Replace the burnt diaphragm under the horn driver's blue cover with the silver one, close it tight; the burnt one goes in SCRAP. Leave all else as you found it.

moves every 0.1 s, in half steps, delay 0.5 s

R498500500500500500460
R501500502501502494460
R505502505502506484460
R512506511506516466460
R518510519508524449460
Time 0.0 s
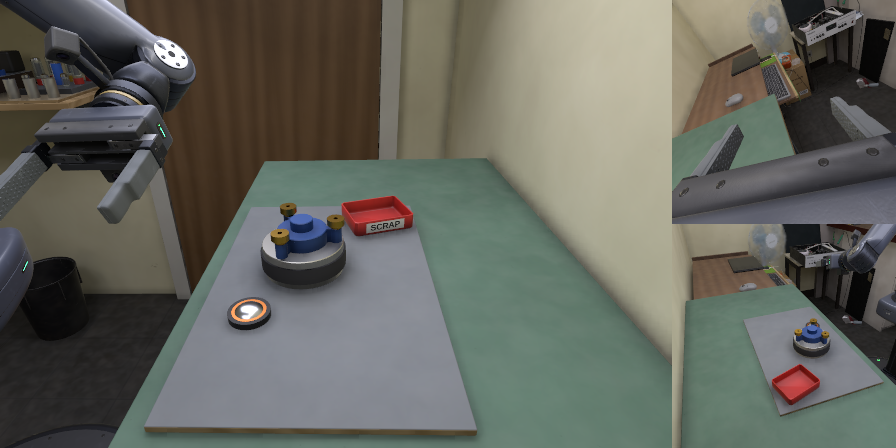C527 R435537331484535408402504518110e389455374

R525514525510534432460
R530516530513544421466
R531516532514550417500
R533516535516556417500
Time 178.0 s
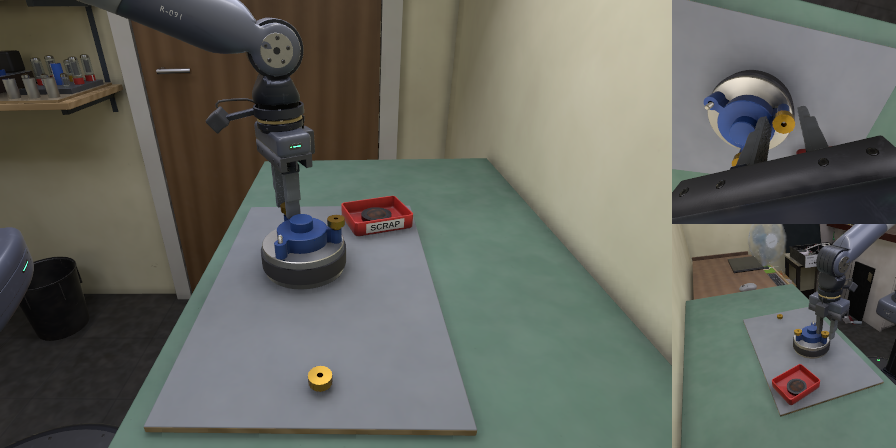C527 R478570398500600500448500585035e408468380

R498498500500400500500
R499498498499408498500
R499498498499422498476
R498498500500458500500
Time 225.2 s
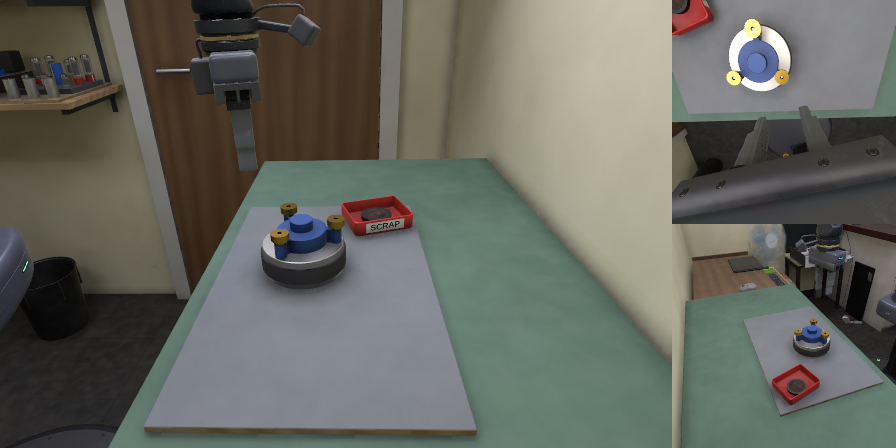C527 R470543376500600500522500402038e390455369

hold
hold
hold
hold
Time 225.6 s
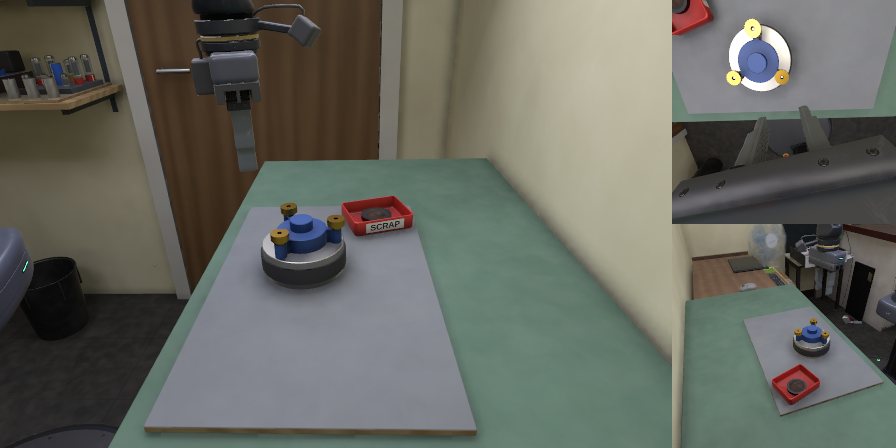C527 R470543376500600500522500402038e390455369

hold
hold
hold
hold
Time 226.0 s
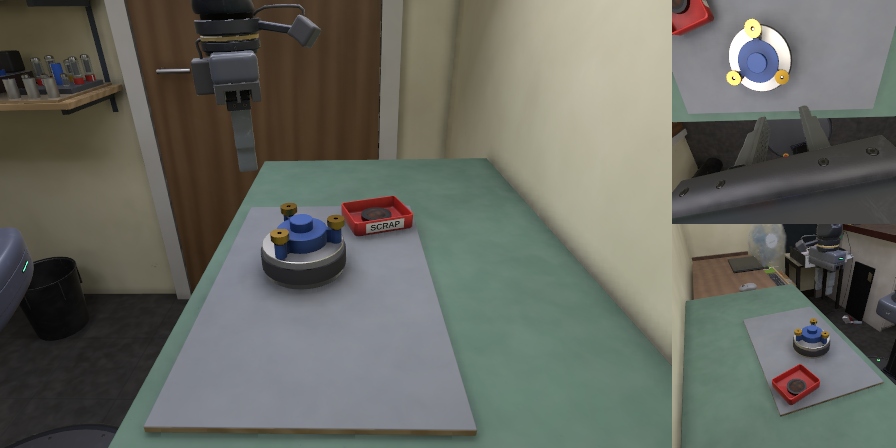C527 R470543376500600500522500402038e390455369

done
